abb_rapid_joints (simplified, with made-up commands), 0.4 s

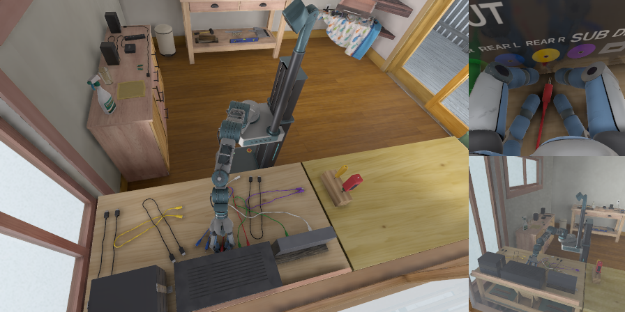R joints -49 -17 59 66 -11 12 126, 391 763 32, 10 69 -72, 63 -61 -49, 37, tips 0 -28 158, 28 0 158, 0 28 158, -28 0 158. Torso joints 557. Base. Camera 453 965 1083, -18 -54 -82, -97 23 7
MoveAbsJ [-48.7,-16.6,58.9,65.8,-11.5,12.1,125.6], v10, fine, tool0;
g_MoveTo 36.9;
Set_thumb [0.0,-28.2,157.6];
Set_index [28.5,0.0,157.5];
Set_middle [0.0,27.6,157.7];
Set_ring [-28.4,0.0,157.9];
Set_torso [557.0];
Set_base [0.0,0.0,0.0];

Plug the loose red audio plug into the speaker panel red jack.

MoveAbsJ [-48.8,-16.4,60.2,65.3,-11.5,11.5,125.4], v30, fine, tool0;
g_MoveTo 15.6;
Set_thumb [0.0,-17.0,155.7];
Set_index [15.3,0.0,154.5];
Set_middle [0.0,13.9,154.7];
Set_ring [-14.0,0.0,154.7];
